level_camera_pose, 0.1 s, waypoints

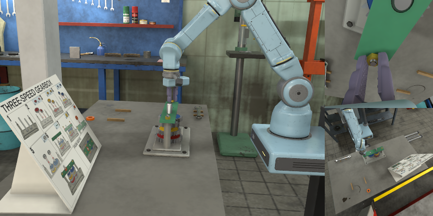R 40 304 1261, 0 100 -1, -86 0 -51, 16. Base. Camera 448, 1 26 96, 100 -2 0
R510576565500600499414500449016 B500500500

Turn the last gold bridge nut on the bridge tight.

R510576567500600500402500520008
